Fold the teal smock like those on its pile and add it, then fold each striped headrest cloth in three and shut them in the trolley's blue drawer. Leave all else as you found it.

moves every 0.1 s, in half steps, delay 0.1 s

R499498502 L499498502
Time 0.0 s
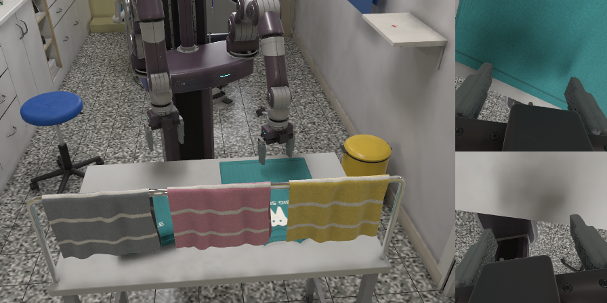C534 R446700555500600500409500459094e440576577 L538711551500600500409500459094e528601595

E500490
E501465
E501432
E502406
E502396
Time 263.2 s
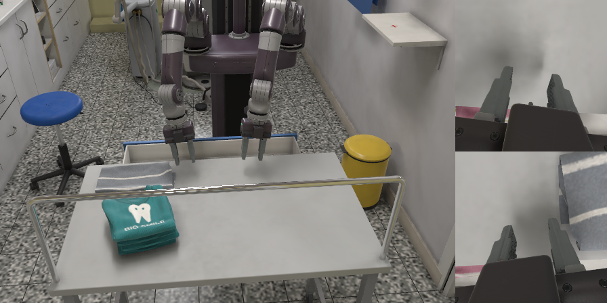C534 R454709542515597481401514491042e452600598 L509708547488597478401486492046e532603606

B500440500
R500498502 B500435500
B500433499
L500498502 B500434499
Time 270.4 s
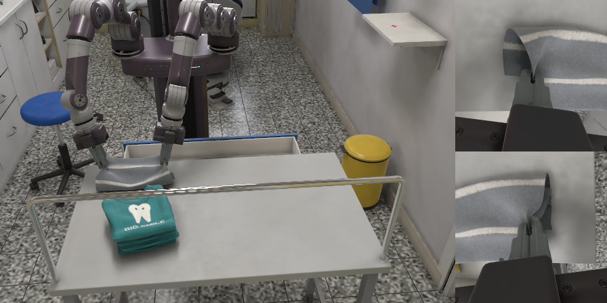C534 R396708537527594481404526492005e388601593 L445707541477595477404474491003e472603600

R502468504 L504470504
R504456504 L506456504
R506452504 L506450504
R506446504 L506446504
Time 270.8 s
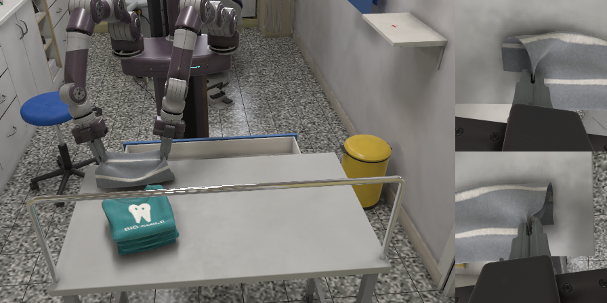C534 R397699537527594481404526492005e389595596 L445698541477594477404474491003e473597603

R506444506 L506446504
R506446504 L506446504
R507450507 L507450507e510478521
R509452511 L509452509
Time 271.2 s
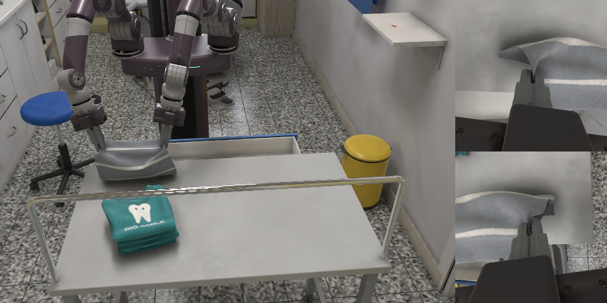C534 R398689538527594481404526492005e390588601 L446688542477594477404474491003e474590607

R513454515 L513454513
R517454519 L517454519
R520458526 L520458524
R522460528 L522460530
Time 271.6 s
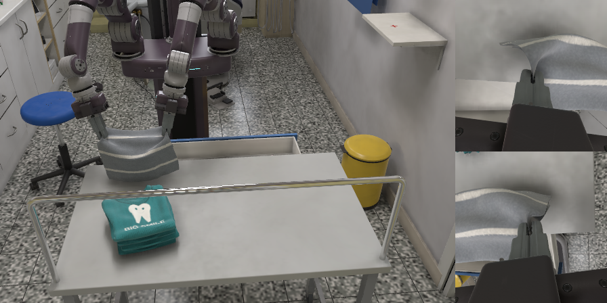C534 R401679542527594481404526492005e392581607 L450678546477594477404474491003e477583612

R524464532 L523464534
R525472536 L525472536
R527482538 L527482536
R529490542 L527492540
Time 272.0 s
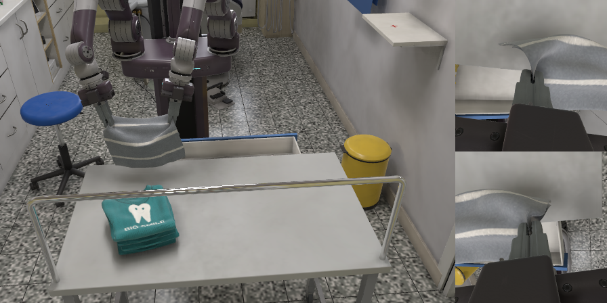C534 R406674550527594481404526492005e395575613 L455673554477594477404474491003e480576619

R528496546 L529496544
R532500553 L534498553
R535500559 L535500561
R537500565 L537500565
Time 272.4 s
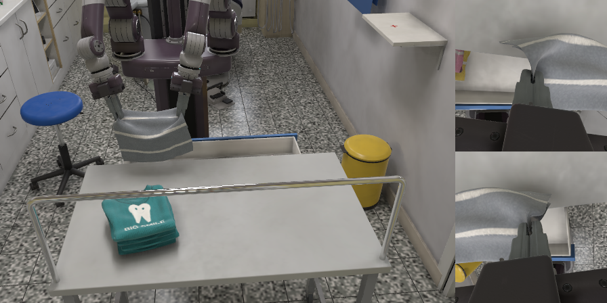C534 R413674561527594481404526492005e398570620 L462673565477594476404474492003e484570625

R535498567 L537500565
R533500567 L535500565
R529502563 L531502565
R525502558 L527502558
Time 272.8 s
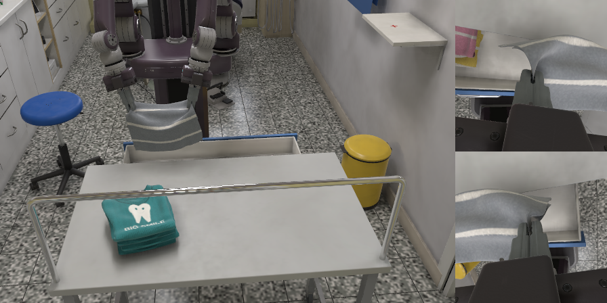C534 R420674574527594481404526492005e401566629 L468674579477594476404474492003e487565633

R520502552 L522504552
R514506545 L516508547
R511512543 L511514543
R507522539 L507522539
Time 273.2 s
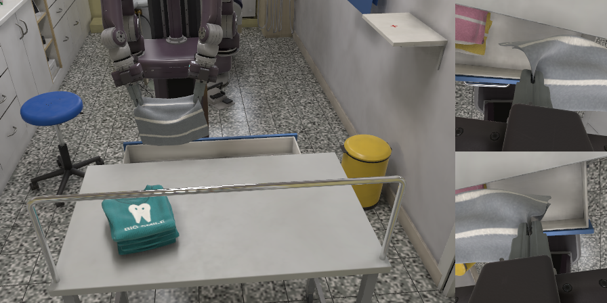C534 R423676583527594481404526492005e402565634 L471675587477594477404474491003e489563637

R507528539 L507528539
R507534537 L507536539
R505538537 L507540539e501518486
R503542534 L507542537
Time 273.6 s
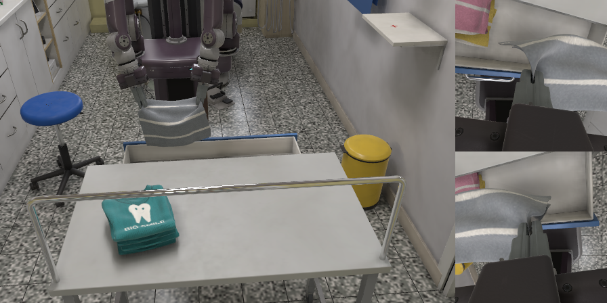C534 R424685591527594481404526492005e403568635 L473684596477594477404474491003e489565636

R503542532 L507542533
R504540530502500502500 L506542529
R502536526 L504538526
R502530522500500500500e502522500 L504530524e500518504
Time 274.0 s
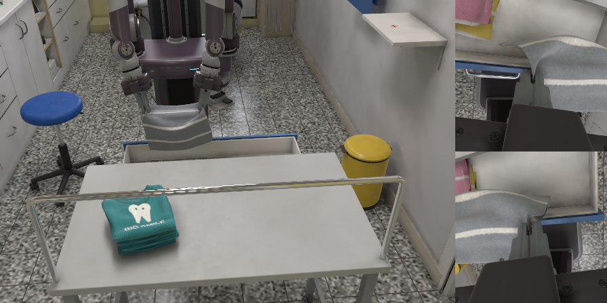C534 R425693597527595482404526492005e404575636 L473693601477594476404474491003e489573636

R503522518 L502522520
R501512510 L501512512
L502504504502502500500
hold
